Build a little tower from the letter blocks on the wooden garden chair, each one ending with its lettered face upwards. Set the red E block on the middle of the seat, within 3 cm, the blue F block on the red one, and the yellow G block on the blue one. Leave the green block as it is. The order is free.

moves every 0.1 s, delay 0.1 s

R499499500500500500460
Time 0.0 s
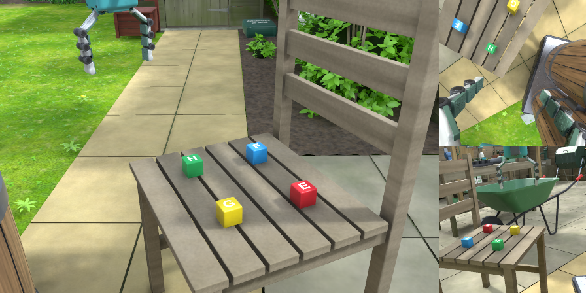C527 R449556445500600500428500431116

R505501498500498500460
R515504495500494500460
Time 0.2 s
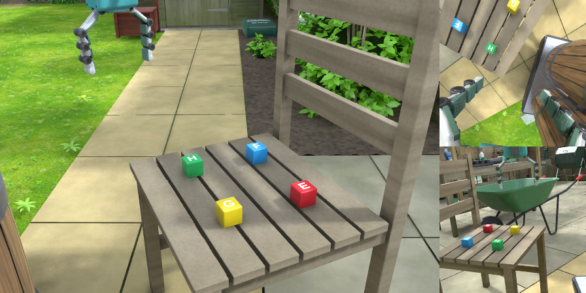C527 R449556445500600500428500431116

R528509492500489500460
R540513489500485500465
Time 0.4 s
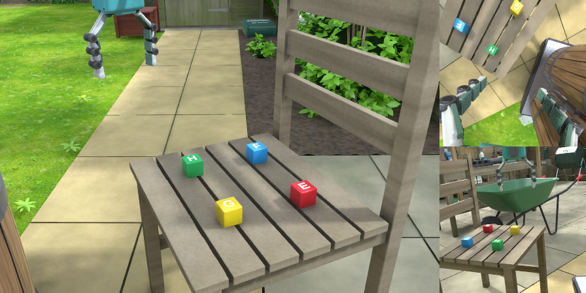C527 R454557444500600500432500427101

R548516486500483500500
R550517485500481499500
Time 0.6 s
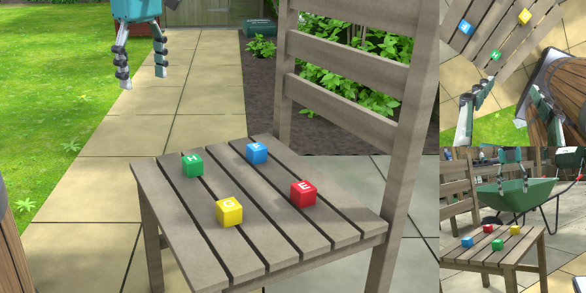C527 R463561442499600500441500419074

R551518485500481499500
R551518485500481499500
